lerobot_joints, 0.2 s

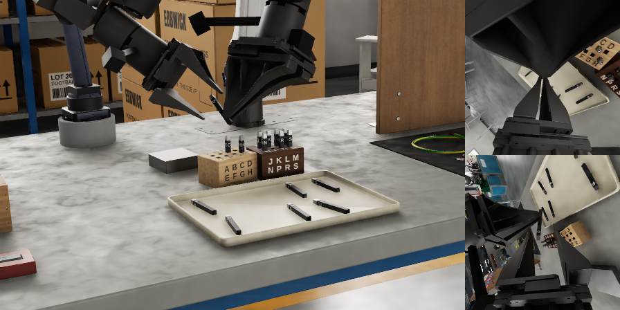R joints 54 4 125 -3 100 -97, 393 28 129, 62 54 -57, -26 -55 -80, 40. L joints 23 28 76 57 69 45, 430 42 121, 16 -45 -88, -26 84 -48, 5. Camera 1297 -476 330, -83 50 -26, 52 85 -3
{"right_j1.pos": 53.5, "right_j2.pos": 4.2, "right_j3.pos": 124.7, "right_j4.pos": -3.4, "right_j5.pos": 99.9, "right_j6.pos": -97.0, "right_grip.pos": 53, "left_j1.pos": 23.4, "left_j2.pos": 27.7, "left_j3.pos": 75.6, "left_j4.pos": 56.5, "left_j5.pos": 69.3, "left_j6.pos": 44.6, "left_grip.pos": 6}

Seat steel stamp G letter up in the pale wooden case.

{"right_j1.pos": 53.5, "right_j2.pos": 4.2, "right_j3.pos": 124.5, "right_j4.pos": -3.2, "right_j5.pos": 99.9, "right_j6.pos": -97.0, "right_grip.pos": 30, "left_j1.pos": 23.4, "left_j2.pos": 27.7, "left_j3.pos": 75.6, "left_j4.pos": 56.5, "left_j5.pos": 69.3, "left_j6.pos": 44.6, "left_grip.pos": 0}
